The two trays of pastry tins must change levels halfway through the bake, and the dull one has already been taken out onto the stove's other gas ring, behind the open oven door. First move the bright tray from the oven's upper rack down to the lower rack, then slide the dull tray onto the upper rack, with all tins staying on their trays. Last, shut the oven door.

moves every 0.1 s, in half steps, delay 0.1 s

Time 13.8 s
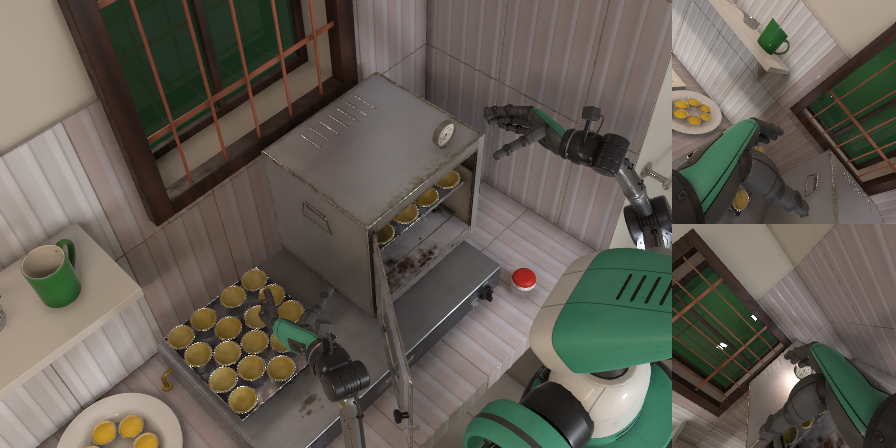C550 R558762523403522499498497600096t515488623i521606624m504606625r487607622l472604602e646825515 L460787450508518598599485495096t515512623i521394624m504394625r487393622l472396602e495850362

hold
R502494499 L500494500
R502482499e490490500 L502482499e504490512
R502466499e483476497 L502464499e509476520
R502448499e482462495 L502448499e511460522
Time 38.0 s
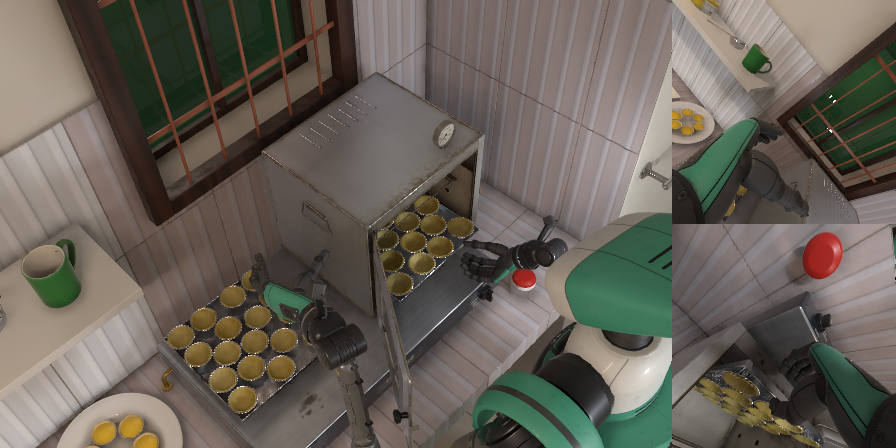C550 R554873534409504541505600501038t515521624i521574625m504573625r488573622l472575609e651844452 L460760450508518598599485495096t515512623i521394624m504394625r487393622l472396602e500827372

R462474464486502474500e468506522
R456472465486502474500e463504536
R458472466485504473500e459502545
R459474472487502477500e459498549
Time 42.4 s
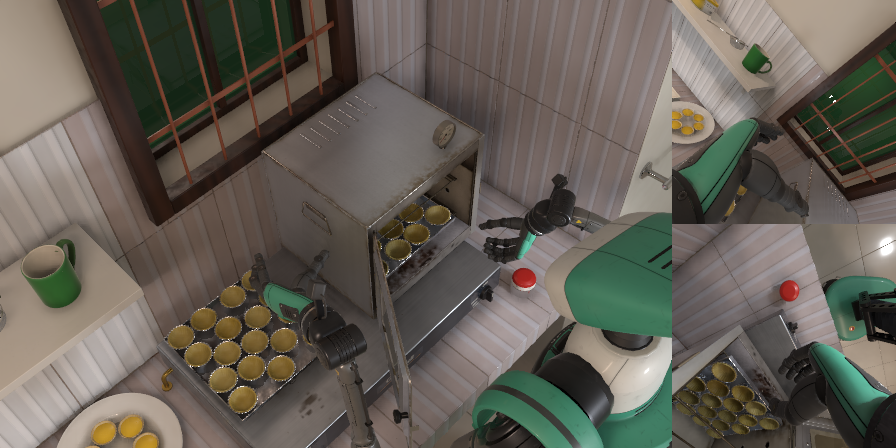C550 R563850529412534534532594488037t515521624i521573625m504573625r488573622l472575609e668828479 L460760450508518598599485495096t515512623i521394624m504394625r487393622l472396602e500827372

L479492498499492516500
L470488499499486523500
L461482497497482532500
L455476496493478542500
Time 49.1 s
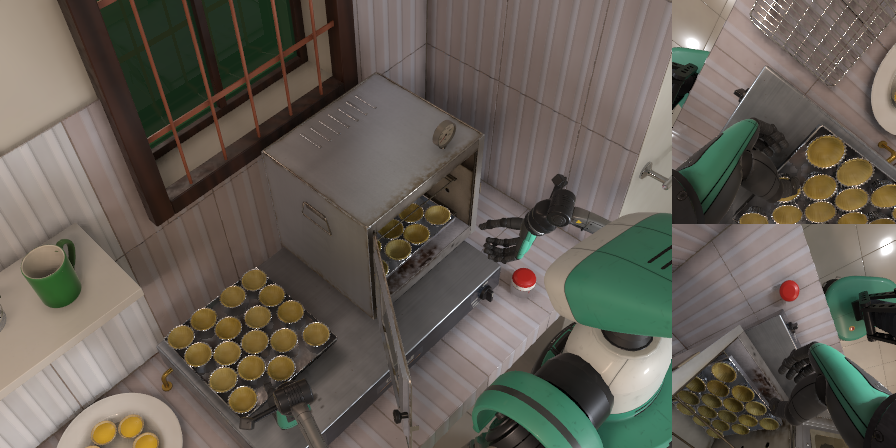C550 R563850529412534534532594488037t515521624i521573625m504573625r488573622l472575609e668828479 L434881447455547576476412540047t515484624i521422625m504422625r488421622l473420609e494818353

hold
hold
hold
L500504500
L500506500
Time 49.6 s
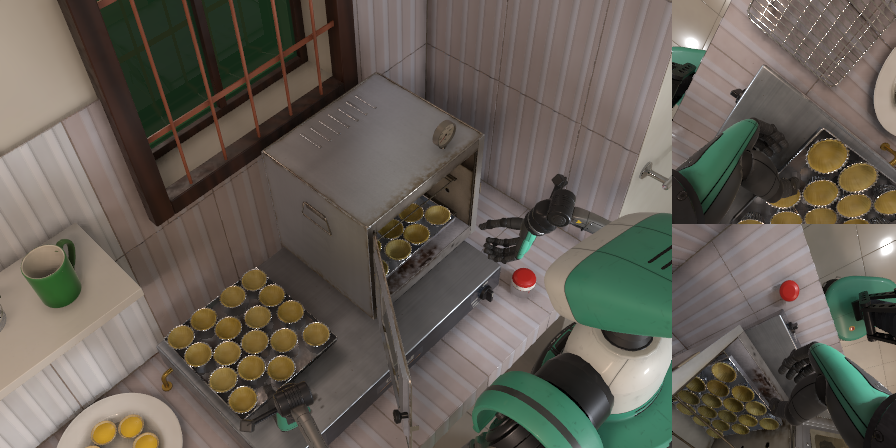C550 R563850529412534534532594488037t515521624i521573625m504573625r488573622l472575609e668828479 L434882447455547576476412540047t515484624i521422625m504422625r488421622l473420609e494818354

L502510501
L500510500
L500510500
L498508499
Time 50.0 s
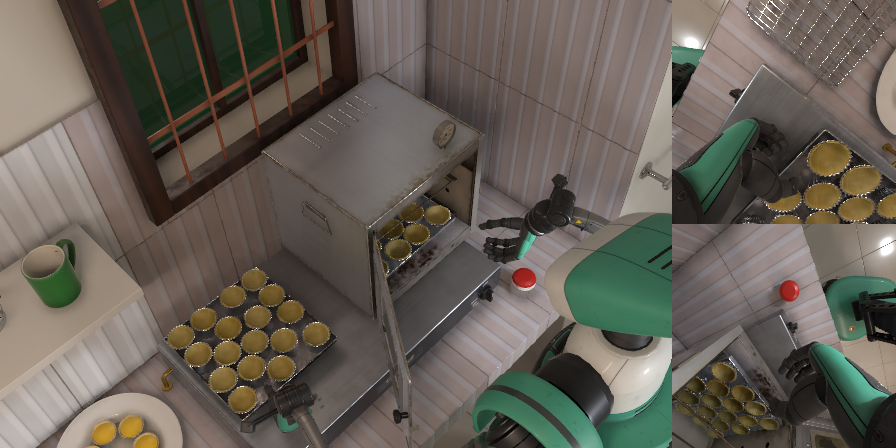C550 R563850529412534534532594488037t515521624i521573625m504573625r488573622l472575609e668828479 L434884447455547576476412540046t515484624i521422625m504423625r488421622l473420609e495819354

L500510500m500498500
L500498500
Lm500495500
Lm500494501
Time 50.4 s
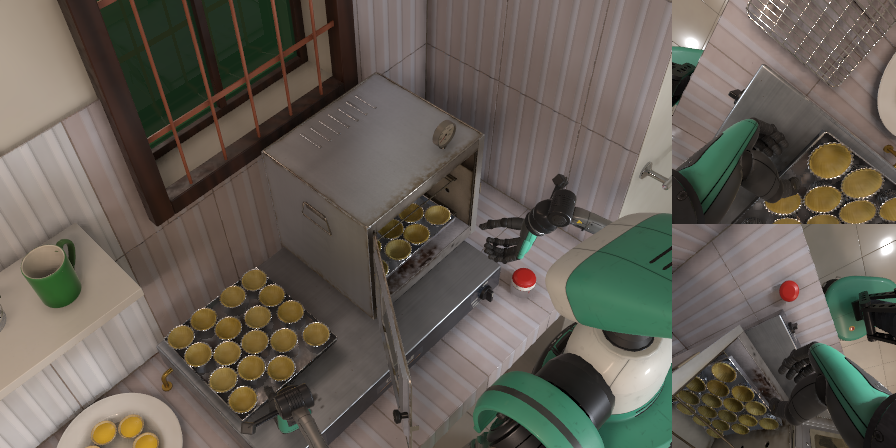C550 R563850529412534534532594488037t515521624i521573625m504573625r488573622l472575609e668828479 L434884447455547576476412540046t515484624i521422625m504424625r488421622l473420609e495819354

hold
Lm500496501
hold
L498502503
L494502508
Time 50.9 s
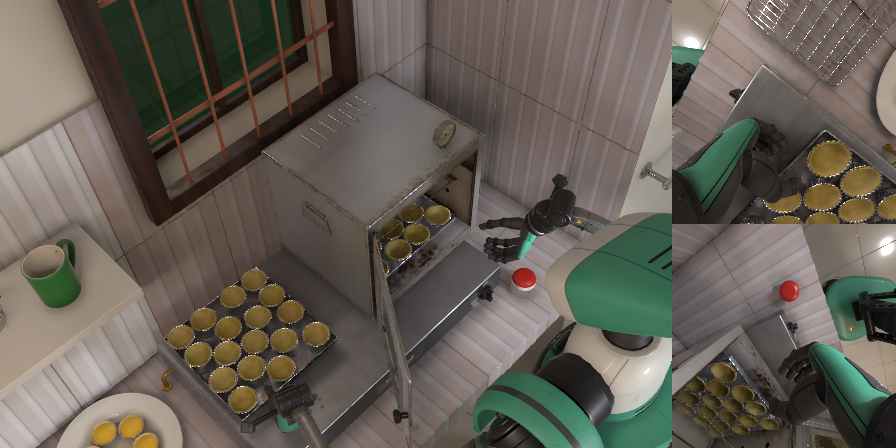C550 R563850529412534534532594488037t515521624i521573625m504573625r488573622l472575609e668828479 L434884447455547576476412540047t515484624i521422625m504423625r488421622l473420609e494819354

L489500517
L486500524503500502500m500496500
L484500528505500503500
L485500526510500507500
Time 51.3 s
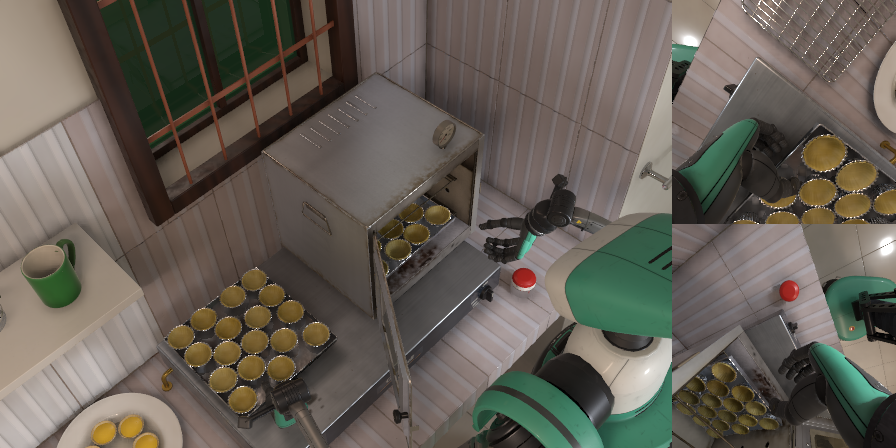C550 R563850529412534534532594488037t515521624i521573625m504573625r488573622l472575609e668828479 L432883451454546576477411539047t515484624i521422625m504422625r488421622l473420609e494819359

L486500524512498508500
L488502518513498509500
L489500517513500509500m500498501
L490502515513500506500
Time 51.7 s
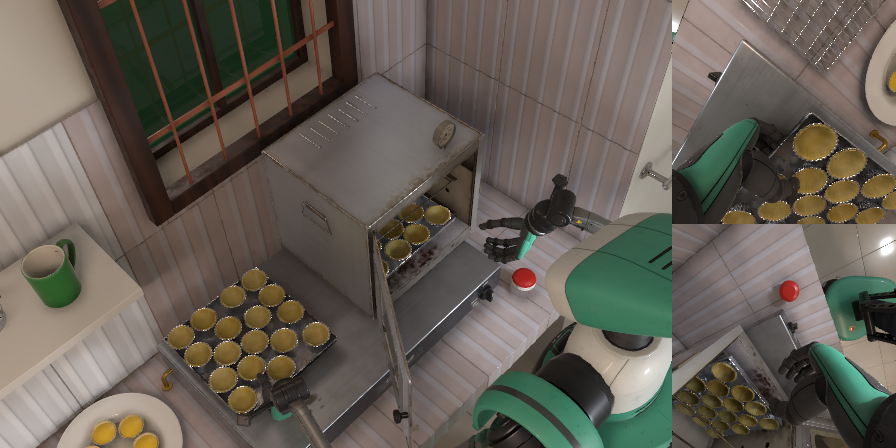C550 R563850529412534534532594488037t515521624i521573625m504573625r488573622l472575609e668828479 L429883455452537580481407531047t515484624i521422625m504422625r488421622l473420609e495821360

L493502514509500504500
L494502513
L495500511
L495502507m499498500
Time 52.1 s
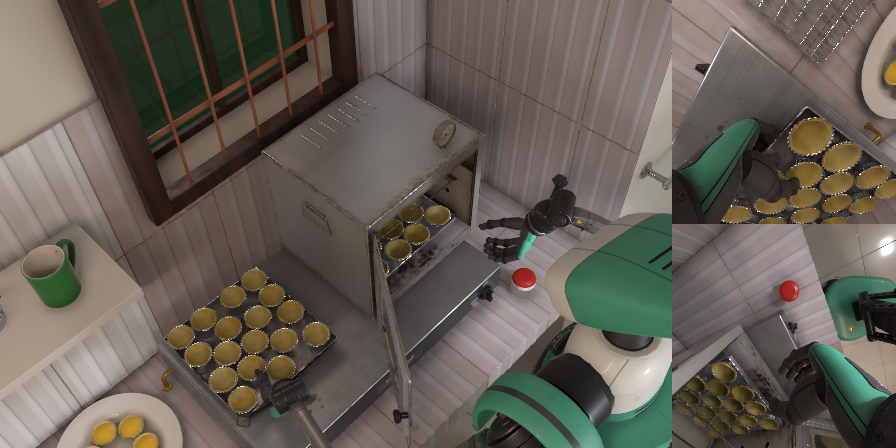C550 R563850529412534534532594488037t515521624i521573625m504573625r488573622l472575609e668828479 L428883458451533581483406528047t515484624i521422625m504422626r488421622l473419609e495822362

hold
Ll500501500
hold
Lt500498500i500502500m500501500r500502500
L500500500505500503500t500495500i500504500m500505500r500505500
L501498498510500507500i500504500m500505500r500505500
